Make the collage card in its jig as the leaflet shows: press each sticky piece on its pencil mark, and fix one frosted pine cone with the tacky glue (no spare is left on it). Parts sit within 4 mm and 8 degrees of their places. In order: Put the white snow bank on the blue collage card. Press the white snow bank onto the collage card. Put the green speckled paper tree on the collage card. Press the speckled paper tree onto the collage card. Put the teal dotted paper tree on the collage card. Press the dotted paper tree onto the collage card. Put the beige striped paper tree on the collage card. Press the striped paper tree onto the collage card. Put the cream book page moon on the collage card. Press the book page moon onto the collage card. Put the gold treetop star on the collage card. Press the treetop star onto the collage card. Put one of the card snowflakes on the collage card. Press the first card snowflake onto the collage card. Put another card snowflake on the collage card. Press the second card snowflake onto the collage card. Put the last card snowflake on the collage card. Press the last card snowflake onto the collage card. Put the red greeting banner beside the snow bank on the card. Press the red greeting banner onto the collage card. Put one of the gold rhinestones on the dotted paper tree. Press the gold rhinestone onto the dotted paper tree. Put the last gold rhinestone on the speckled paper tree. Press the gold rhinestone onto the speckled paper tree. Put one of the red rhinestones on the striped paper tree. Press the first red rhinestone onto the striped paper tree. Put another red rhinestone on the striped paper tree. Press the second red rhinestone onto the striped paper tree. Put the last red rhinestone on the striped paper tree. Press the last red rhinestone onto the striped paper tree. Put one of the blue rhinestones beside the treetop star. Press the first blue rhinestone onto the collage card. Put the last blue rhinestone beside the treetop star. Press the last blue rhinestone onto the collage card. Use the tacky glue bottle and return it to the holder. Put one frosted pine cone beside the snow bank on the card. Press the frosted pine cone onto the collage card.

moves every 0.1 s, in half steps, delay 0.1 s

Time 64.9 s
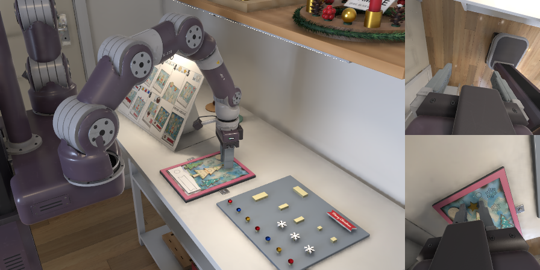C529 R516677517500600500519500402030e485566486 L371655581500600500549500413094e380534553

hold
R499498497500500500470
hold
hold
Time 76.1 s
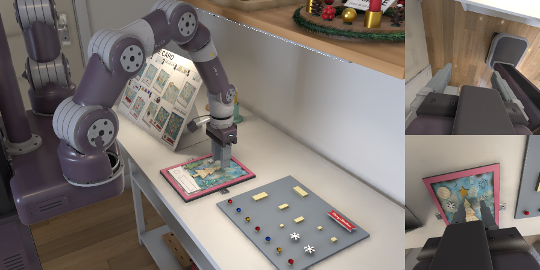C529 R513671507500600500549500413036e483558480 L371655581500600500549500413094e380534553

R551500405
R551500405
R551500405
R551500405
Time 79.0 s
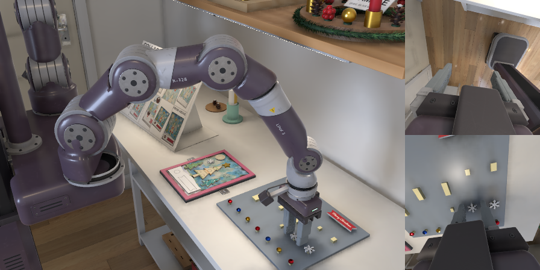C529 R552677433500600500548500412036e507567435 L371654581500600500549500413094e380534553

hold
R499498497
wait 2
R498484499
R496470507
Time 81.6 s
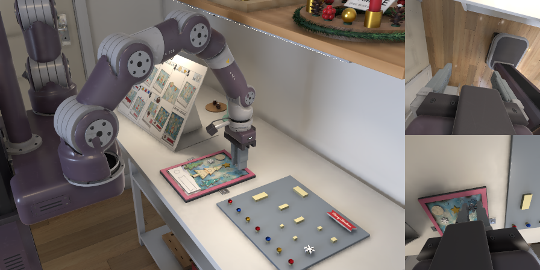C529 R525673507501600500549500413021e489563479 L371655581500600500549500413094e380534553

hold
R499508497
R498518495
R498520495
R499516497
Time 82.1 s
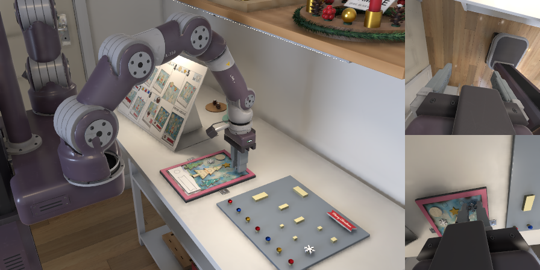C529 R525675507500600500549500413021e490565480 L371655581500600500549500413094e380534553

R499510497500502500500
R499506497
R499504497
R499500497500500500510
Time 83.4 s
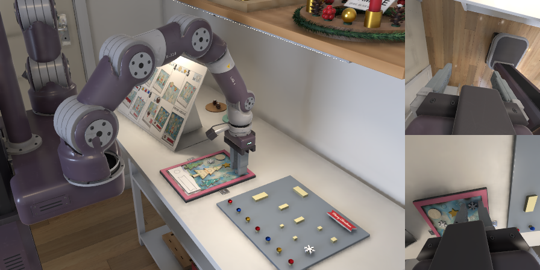C529 R525677507500600500548500412027e490566480 L371655581500600500549500413094e380534553

hold
hold
hold
hold
R499502497
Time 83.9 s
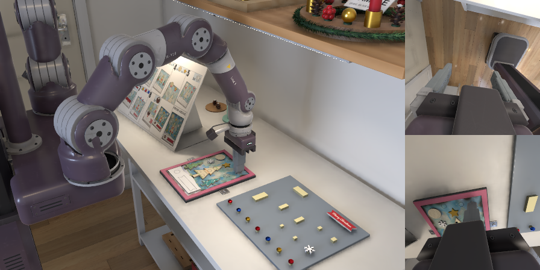C529 R525677507500600500548500412000e491566480 L371655581500600500549500413094e380534553

R499504497
R499506497
R501506498
hold
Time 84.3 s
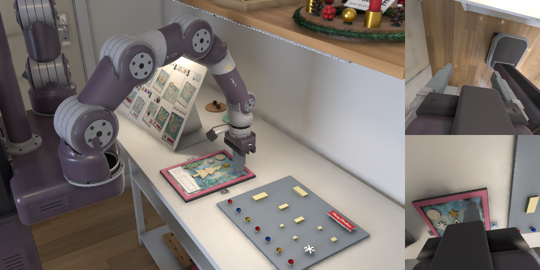C529 R525677507500600500548500412000e491567480 L371655581500600500549500413094e380534553

R499506497
hold
hold
R499490497
R503476490
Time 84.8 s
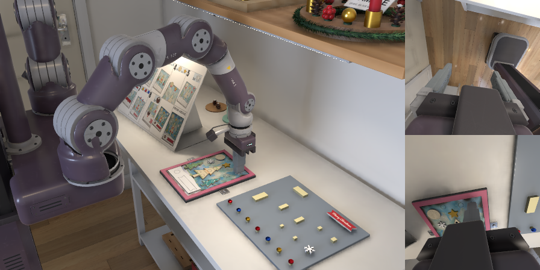C529 R525677507500600500548500412000e491567480 L371655581500600500549500413094e380534553

R515468465
R526470434500500500536
R534478411
R539490402
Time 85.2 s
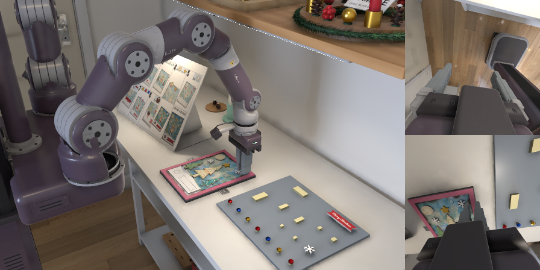C529 R528672498500600500548500412028e491562475 L371655581500600500549500413094e380534553

R540496401
R541498399
R541498399498500499500
R542500397
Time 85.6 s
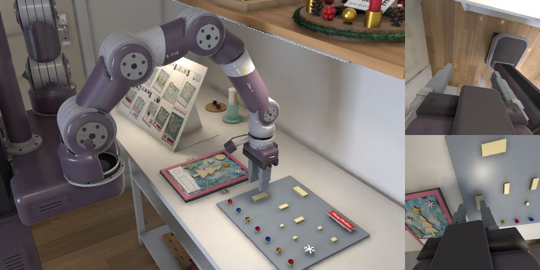C529 R535671480500600501548501412036e497559463 L371655581500600500549500413094e380534553

R542500397
R539500398
R541500399
R541500399
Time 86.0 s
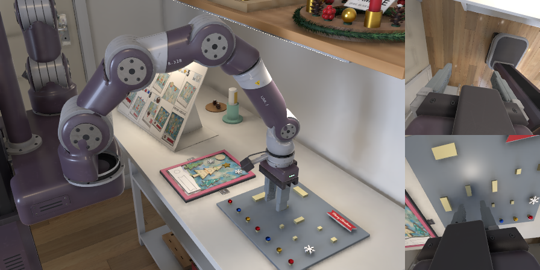C529 R545671456499600501548501412036e502560450 L371654581500600500549500413094e380534553

R541500399
R541500399499500497500
R538500404
R536498412
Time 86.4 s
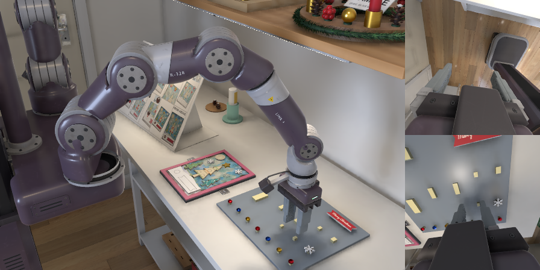C529 R553671435500600501548501412036e506564437 L371654581500600500549500413094e380534553

R528498433
R517500457
R507500479
hold
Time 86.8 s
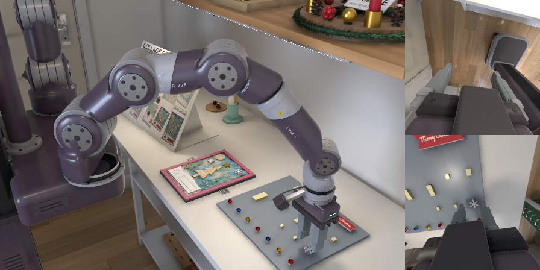C529 R558672423500600500548501412036e508567429 L371654581500600500549500413094e380534553

hold
R498498499
R498500499
R498508499
R498516499
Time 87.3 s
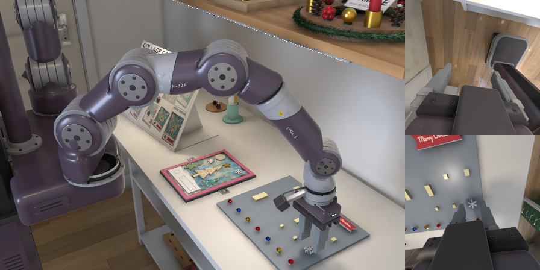C529 R558672422500600500548500412036e508567429 L371654581500600500549500413094e380534553

R497518498
R497516498
R498512499
hold
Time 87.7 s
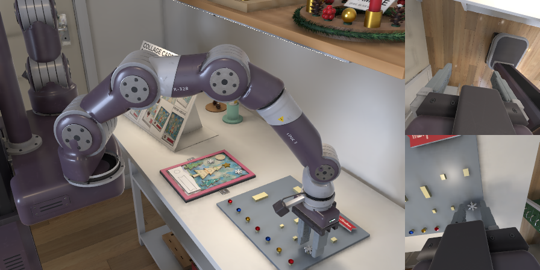C529 R558675422500600500548500412036e509570428 L371654581500600500549500413094e380534553

R497502501
R497500501500500500464
R498500499
hold
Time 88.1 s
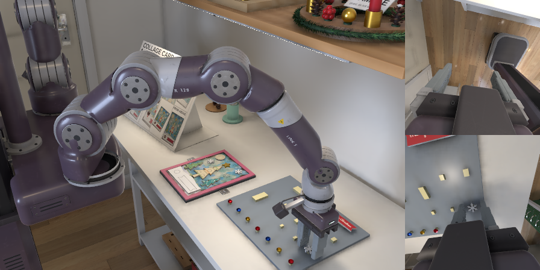C529 R558677422500600500548500412027e509571428 L371654581500600500549500413094e380534553

hold
hold
hold
R497484501
R495472509
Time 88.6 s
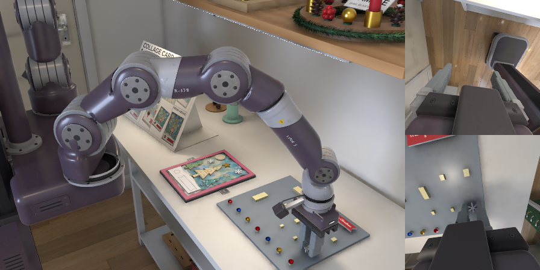C529 R558676422500600500548500412021e509571428 L371654581500600500549500413094e380534553

R480468535
R465474563
R453484584
R448492592
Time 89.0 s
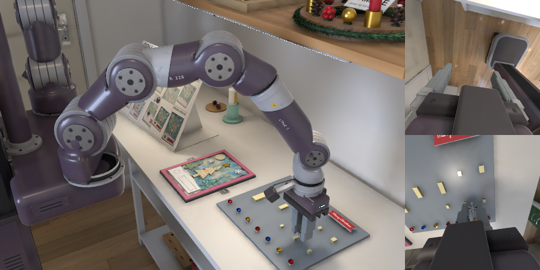C529 R553671431501600500548499412021e506564433 L371654581500600500549500413094e380534553

R447496594
R447498594
R447498594
R446498596
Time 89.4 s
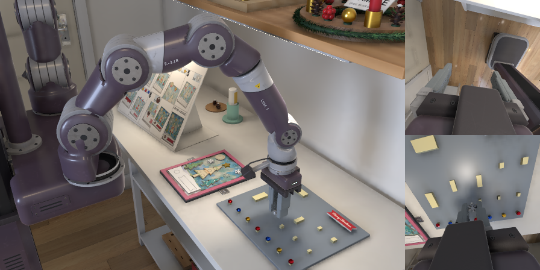C529 R542670452501600499548499412021e501559445 L371654581500600500549500413094e380534553

R446498596
R447498594
R447500594
R446500596501500503500
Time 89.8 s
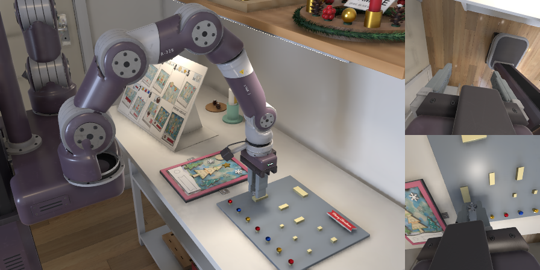C529 R532670472501600499548499412021e496556457 L371654581500600500549500413094e380534553

R446500596
R447500594
R450502589
R455504580
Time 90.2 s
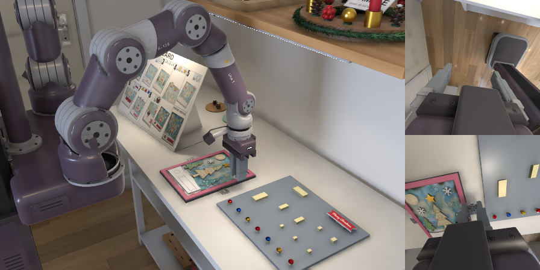C529 R521671492500600499548499412021e489556470 L371655581500600500549500413094e380534553

R469510556
R482514531
R492510514
R498504503
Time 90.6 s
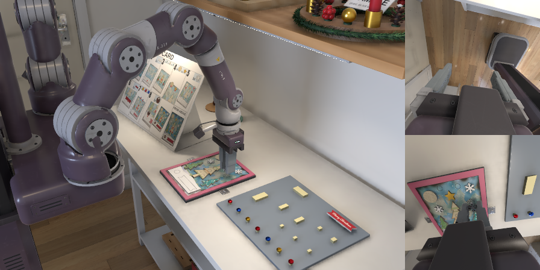C529 R516673503500600499548499412021e486559477 L371655581500600500549500413094e380534553

hold
hold
R498508499
R498516499
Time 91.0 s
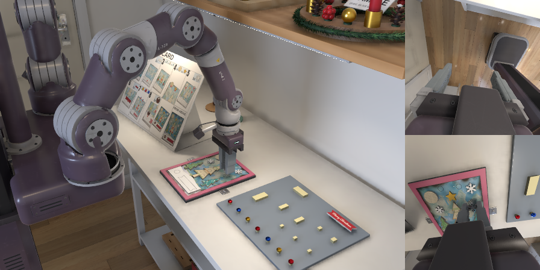C529 R516673503500600500548500412021e486559478 L371655581500600500549500413094e380534553

R499520497
R499516497
R499512497
R499508497
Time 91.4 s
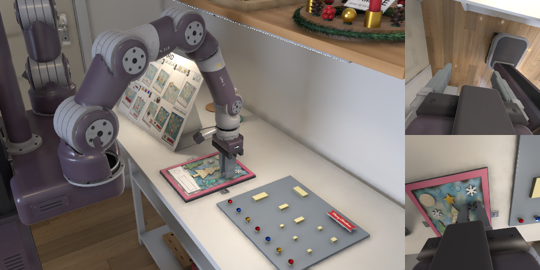C529 R515678503500600500548500412021e487562479 L371655581500600500549500413094e380534553

hold
R499500497500500500510
R499500497500500500506
R501498498
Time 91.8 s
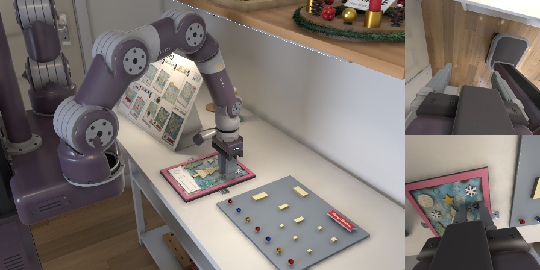C529 R515678503500600500548500412029e487563479 L371655581500600500549500413094e380534553

R498492499
R498486499
R499488497
R501494498
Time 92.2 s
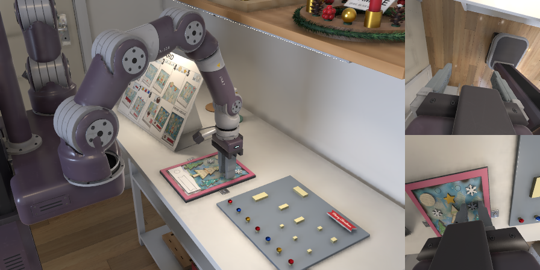C529 R515677503500600500548500412027e486562479 L371655581500600500549500413094e380534553

hold
R499498497
hold
R499498497500500500473
hold
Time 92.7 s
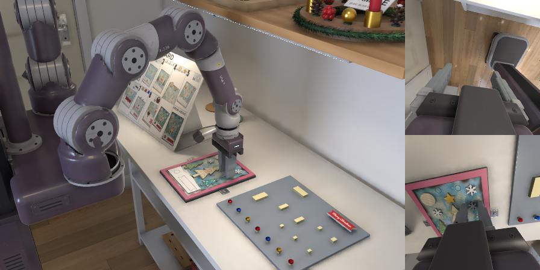C529 R515676503500600500548500412027e486562479 L371655581500600500549500413094e380534553

hold
hold
R499500497
R499504497
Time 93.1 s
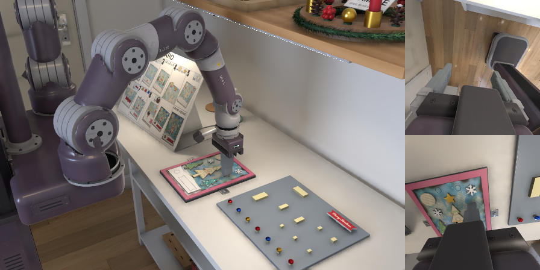C529 R515676503500600500548500412000e486562479 L371655581500600500549500413094e380534553

R499508497
R499508497
R501504498
hold
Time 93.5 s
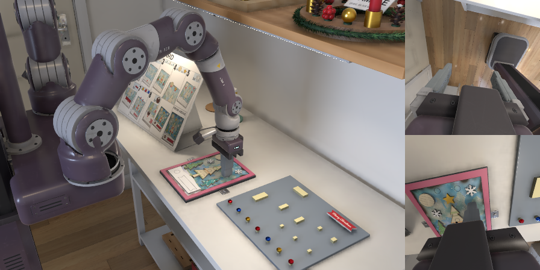C529 R515677503500600500548500412000e487562479 L371655581500600500549500413094e380534553

hold
R501490498
R506476494
R527468476503500499500
